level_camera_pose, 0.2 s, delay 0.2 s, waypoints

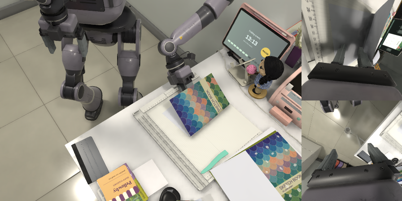R -258 589 592, 0 100 0, 99 0 -14, 94. L 151 811 563, 44 69 -58, 42 -72 -55, 39. Camera 1601, 0 83 56, 100 0 0
R435647398500600500599500486094 L538703391544569442542428445039

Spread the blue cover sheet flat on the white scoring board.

R436647398500600500599500486094 L539703387534583455549444433094
